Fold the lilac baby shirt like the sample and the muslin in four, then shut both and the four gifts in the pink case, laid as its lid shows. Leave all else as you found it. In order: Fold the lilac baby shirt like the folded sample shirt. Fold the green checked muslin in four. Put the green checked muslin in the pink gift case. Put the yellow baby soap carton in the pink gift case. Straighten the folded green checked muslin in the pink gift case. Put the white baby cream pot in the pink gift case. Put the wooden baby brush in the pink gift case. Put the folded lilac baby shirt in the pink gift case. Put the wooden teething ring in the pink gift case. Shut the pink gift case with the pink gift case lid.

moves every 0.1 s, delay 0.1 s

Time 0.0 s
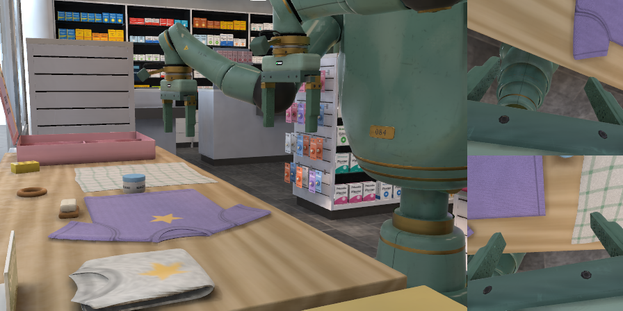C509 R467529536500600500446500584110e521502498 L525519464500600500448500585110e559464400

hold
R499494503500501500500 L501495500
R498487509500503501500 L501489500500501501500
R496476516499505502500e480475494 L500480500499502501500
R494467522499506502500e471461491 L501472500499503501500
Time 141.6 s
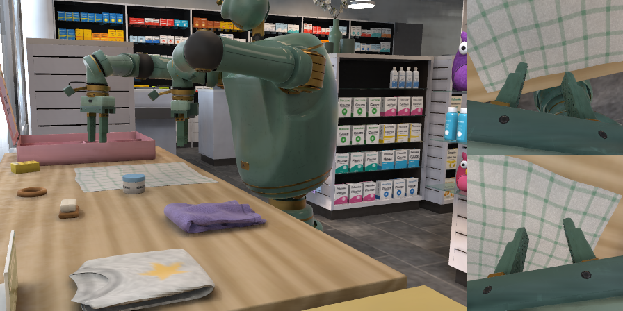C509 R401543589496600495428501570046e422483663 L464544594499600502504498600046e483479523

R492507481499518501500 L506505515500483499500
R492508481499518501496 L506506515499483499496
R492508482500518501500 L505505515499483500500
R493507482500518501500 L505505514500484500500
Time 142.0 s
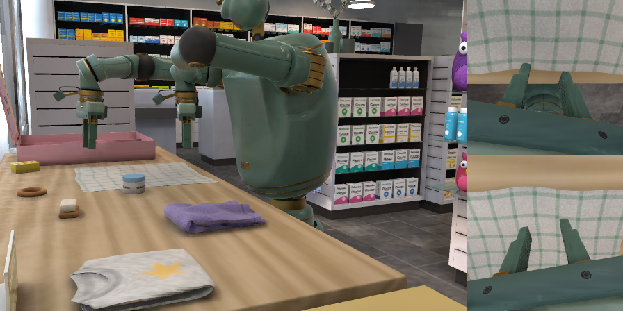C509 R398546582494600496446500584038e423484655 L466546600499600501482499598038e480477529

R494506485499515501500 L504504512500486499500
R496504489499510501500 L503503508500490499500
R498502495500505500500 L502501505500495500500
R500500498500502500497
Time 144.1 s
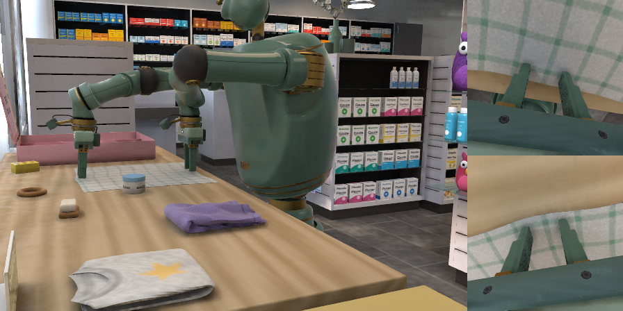C509 R395565575493600497464500593035e428496642 L469564604500600500464500593038e476488535

hold
L501501500500500500497
L500501500500500500496
hold
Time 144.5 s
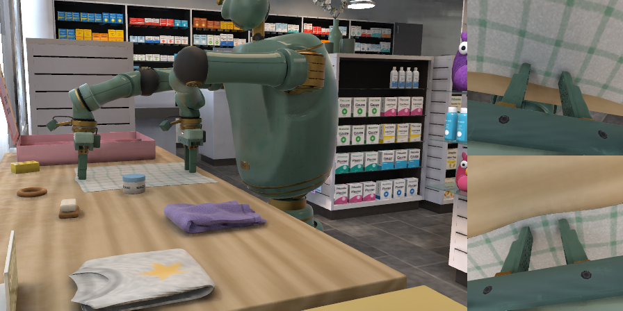C509 R395565575493600497464500593035e428496642 L469565604500600500464500593034e476488535

hold
hold
R500501500499500500495 L500501500500500500496
L500502500
hold
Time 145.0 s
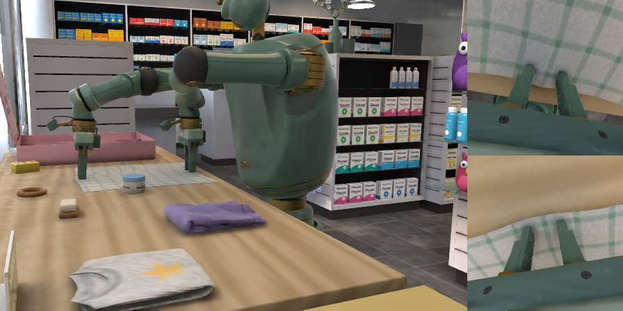C509 R395565575493600497464501593030e428496642 L469565604500600500464500593030e475488535

hold
R500502500500500500494 L500502500500500500494
hold
L501502500500500500497
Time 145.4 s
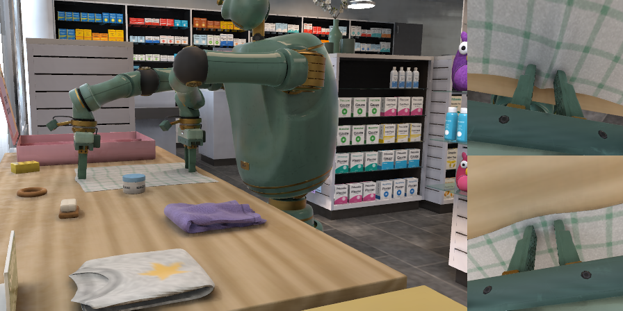C509 R395565575493600497464500593024e428496642 L469565604500600500464500593025e475488535

hold
hold
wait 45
R501502500500500500494 L500502500500500500496
hold
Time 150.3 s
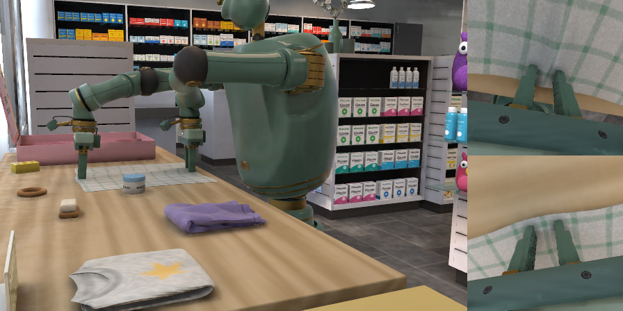C509 R395565575493600497464500593023e428496642 L469565604500600500464500593019e475488535

hold
hold
R500502500500500500494 L501502500500500500494
hold
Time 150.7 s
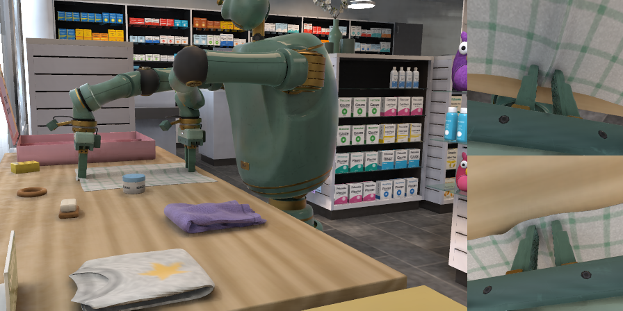C509 R395565575493600497464500593013e428496642 L469565604500600500464500593013e475488535

R500502500500500500497 L501502500500500500497
hold
R500502500499500500494 L501502500500500500495
R500502500499500500494 L500502500500500500495
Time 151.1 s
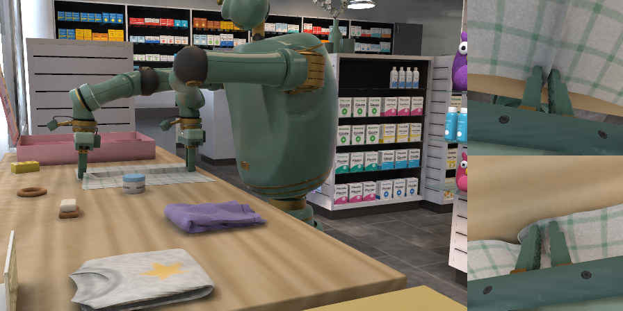C509 R395565575493600497464500593010e428496642 L469565604500600500464500593003e475488535

R500502501500500500495
R500502500500500500495
R500502500
hold
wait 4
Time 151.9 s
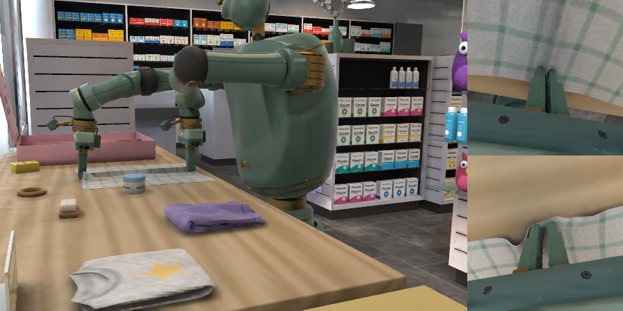C509 R395565575492600496464501593009e428496643 L469565604500600500464500593003e475488535

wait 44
R501498501501500497509
R502494501502500495513
R501489500502500496500
R501485500501500499516
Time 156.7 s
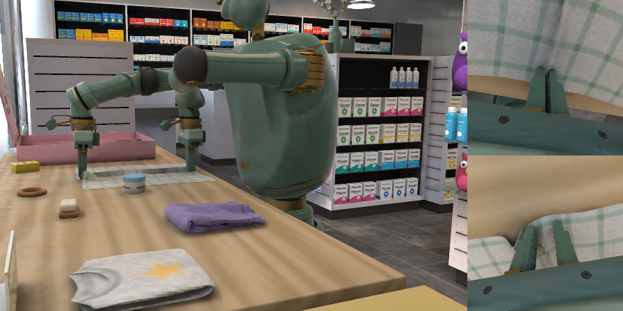C509 R396563576497600499464500593022e429496641 L469565604500600500464500593003e475488535

R500484500
R500487501
R500492500
hold
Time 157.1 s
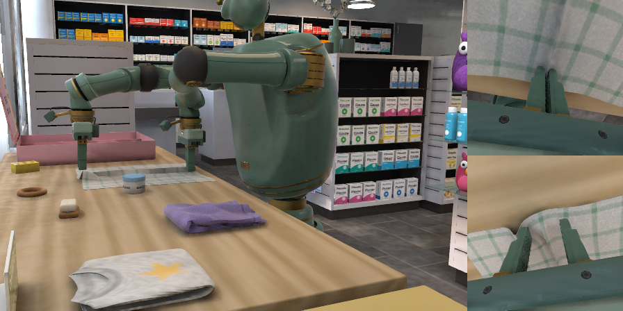C509 R396558576497600499464500593038e429493641 L469565604500600500464500593003e475488535

R500499500
hold
hold
R506501502500500500494
R513502504500500500488
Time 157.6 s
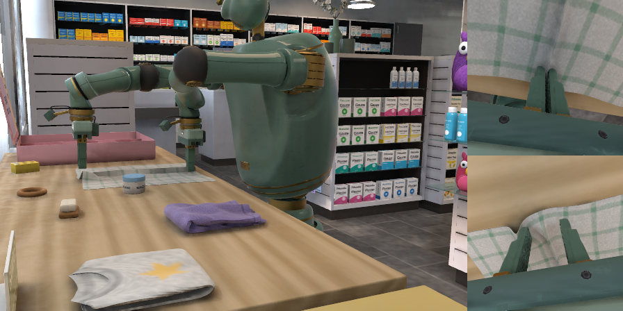C509 R396558576497600499464500593037e429493641 L469565604500600500464500593003e475488535

R516505505
R515508505
R509511504
R503512502
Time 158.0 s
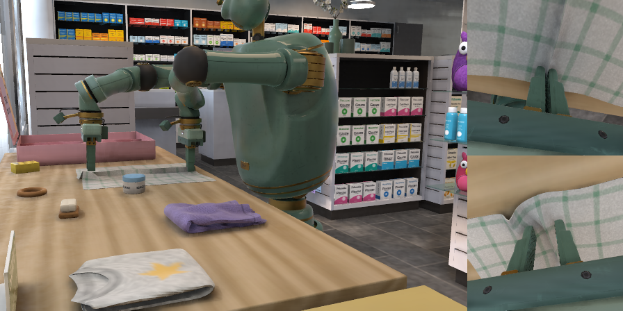C509 R402560578497600499464500593026e426493646 L469565604500600500464500593003e475488535

R501511500e501503498
R501509500
R500505500
R500503500
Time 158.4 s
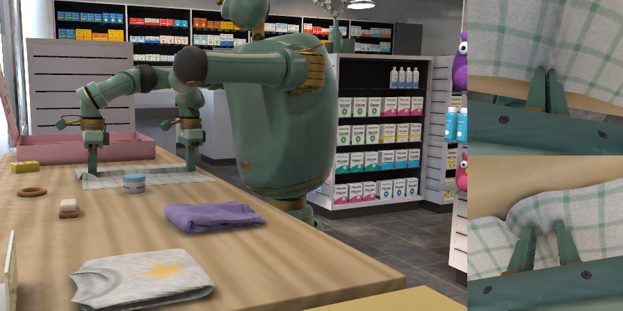C509 R402564578497600499464500593026e426494646 L469565604500600500464500593003e475488535

hold
hold
R500500501500500500497
hold
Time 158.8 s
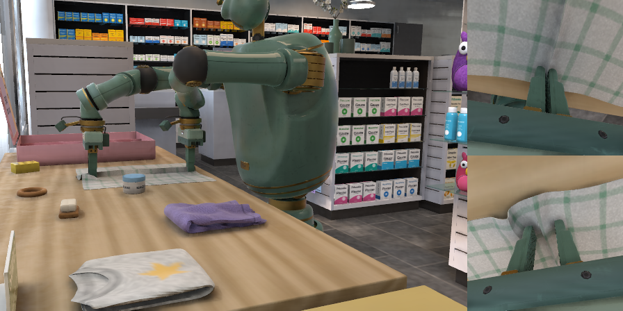C509 R402565578497600499464500593026e427495646 L469565604500600500464500593003e475488535

R500500500
hold
R500499500
hold
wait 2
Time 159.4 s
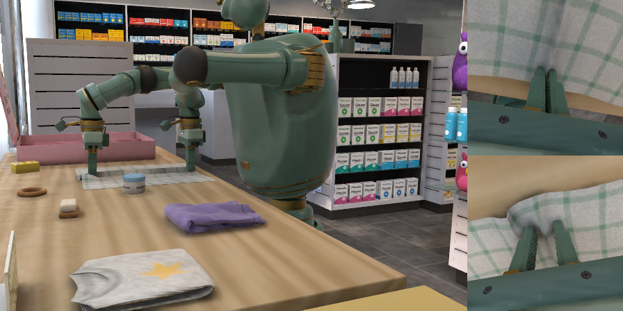C509 R402565578497600499464500593023e427495646 L469565604500600500464500593003e475488535

hold
R500500500500500500491
hold
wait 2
R501499500500500500486
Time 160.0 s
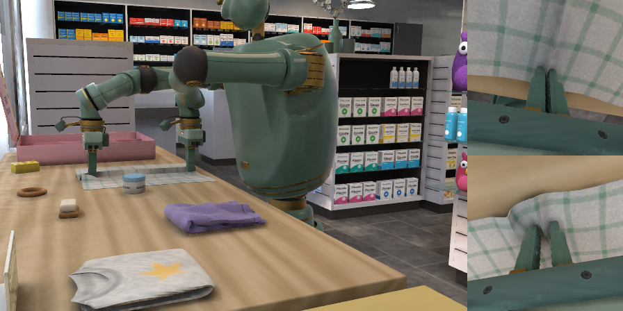C509 R402565578497600499464500593014e427495646 L469565604500600500464500593003e475488535

hold
R500500500
hold
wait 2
R500497500 L501498500
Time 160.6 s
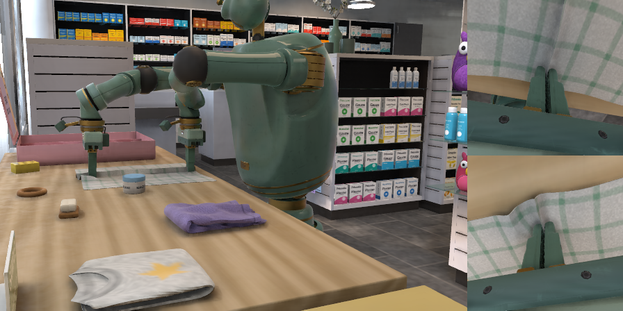C509 R402565578497600499464500593002e427495646 L469565604500600500464500593003e475488535

R500494500 L501494500
R500489500499500501500 L501490500
R501486500499500502500 L501486500
R501483500499500502500 L500482500
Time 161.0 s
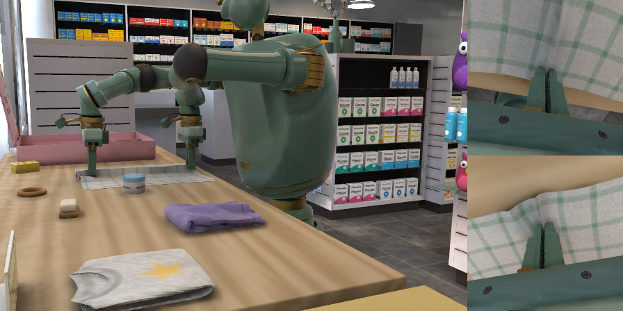C509 R402561578496600498464500593002e426492647 L469561604500600500464500593003e476485535

R501480499499500502500 L501480500
R501478499499500502500 L501479499
R501477499499500502500 L501478499
R502477498499500502500 L502476498e505485493
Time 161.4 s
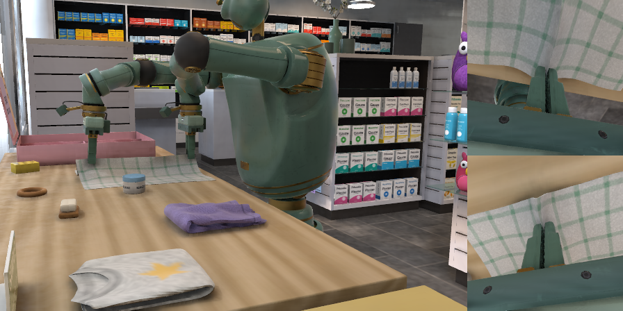C509 R402554577493600497464501593002e425489648 L469554603500600500464500593003e476479535

R502475496499500503500 L503475496
R504474493499500503500 L504475493
R505473491499500503500 L504474492
R505474490499500502500 L504474491
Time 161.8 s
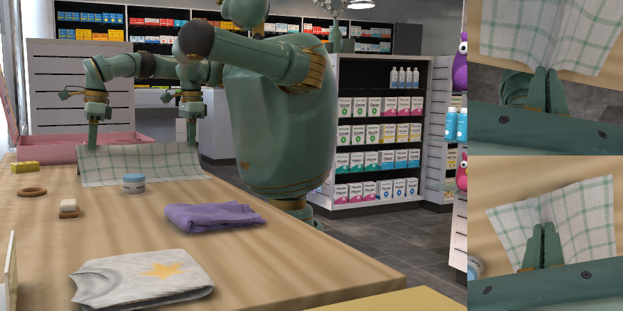C509 R403544575489599495464501593002e426483649 L470543601500600500464500593003e479472532

R505475490499500502500 L505475490
R505476490499500503500 L505476490
R505477489499500503500 L505478490
R505479489499500503500 L505480489
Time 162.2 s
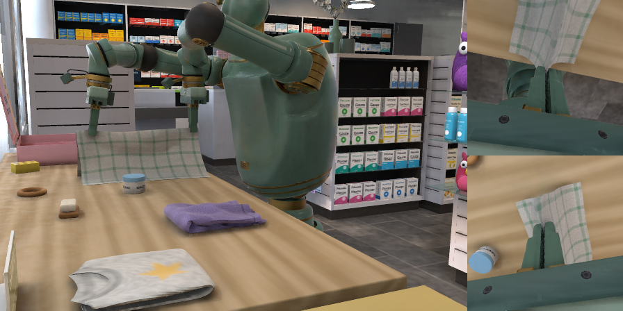C509 R405532570485599494464501593002e428475645 L472532597500600500464500593003e485463527

R505481489498500503500 L506482489e512494486
R506483488498500504500 L506483488e512493487
R506484487498500504500 L506484487
R506486488499500503500 L506487488
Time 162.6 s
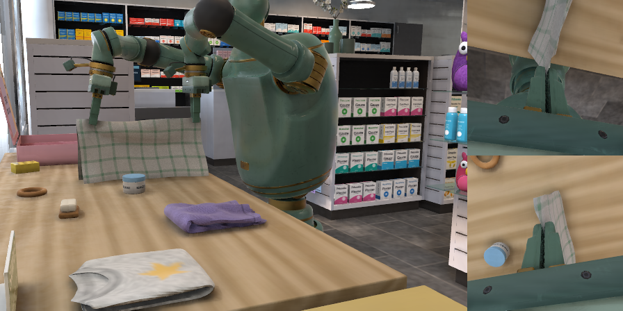C509 R407525565480598491464501593002e431471642 L474525591499600500464500593003e491459522

R505490490499500502500 L506490490
R504493492499500502500 L503493493
R503494495499500502500 L503495495
R502496498 L502497497
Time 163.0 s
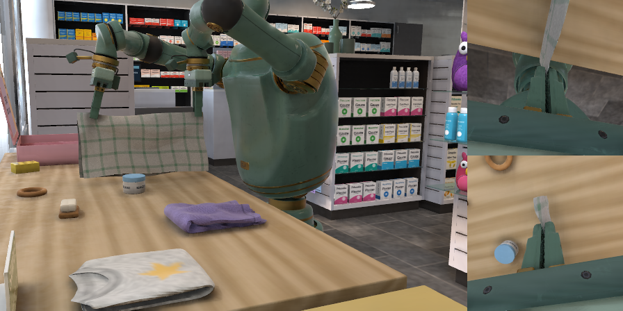C509 R409522562477597490464501593002e433470639 L476521588500600500464500593003e494457519

hold
R500500500
hold
hold
